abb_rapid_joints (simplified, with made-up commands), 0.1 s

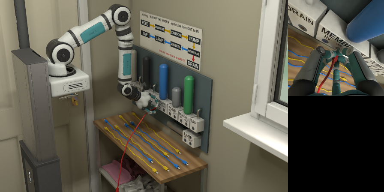R joints 5 58 125 -1 -54 107, 596 -41 1003, 78 -5 -63, -25 -94 -23, 9, tips 0 -11 142, 13 -5 144, 6 9 142, -8 13 144, -14 -6 143. Torso joints 945. Base. Camera -578 -1834 1956, 48 79 -38, 85 -52 -1
MoveAbsJ [4.8,57.9,124.6,-1.0,-53.8,107.4], v10, fine, tool0;
g_MoveTo 9.3;
Set_thumb [0.0,-11.1,141.9];
Set_index [13.2,-4.7,143.8];
Set_middle [6.2,9.4,141.8];
Set_ring [-7.7,13.4,144.0];
Set_little [-13.7,-6.3,143.3];
Set_torso [945.3];
Set_base [0.0,0.0,0.0];

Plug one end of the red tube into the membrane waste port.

MoveAbsJ [4.8,57.9,124.0,-1.3,-53.3,107.9], v30, fine, tool0;
g_MoveTo 22.4;
Set_thumb [-1.0,7.9,127.9];
Set_index [-6.3,1.7,130.3];
Set_middle [-11.7,-20.5,107.0];
Set_ring [2.0,-26.0,108.1];
Set_little [10.4,26.4,111.7];
